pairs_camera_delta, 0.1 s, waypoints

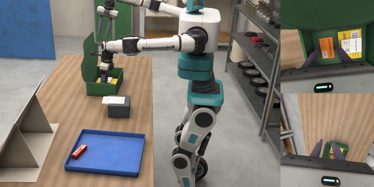R -245 -383 2094, -27 89 37, 96 29 1, 40. L -219 -39 1933, -15 87 46, 12 -45 89, 74. Base. Camera 868, 2 -89 -45

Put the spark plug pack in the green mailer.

R: position x=+0 y=+0 z=+0 | L: position x=+0 y=-16 z=-8 | base forward=+0 left=+0 turn_left=+0.0
